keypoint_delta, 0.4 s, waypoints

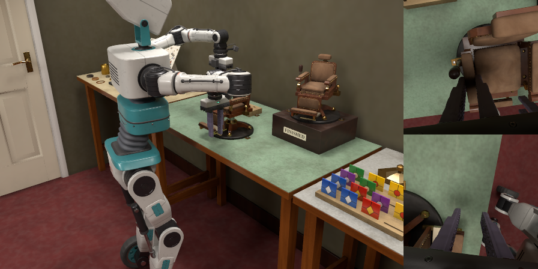R 38 687 1594, 0 100 0, -81 0 -59, 40. L 75 557 1813, 0 100 0, 59 0 -81, 19. Base. Camera 753, -1 40 92, 100 4 0

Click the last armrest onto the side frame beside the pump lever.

R498500500503499500503500500 L500510500489500515511500485 B500500500
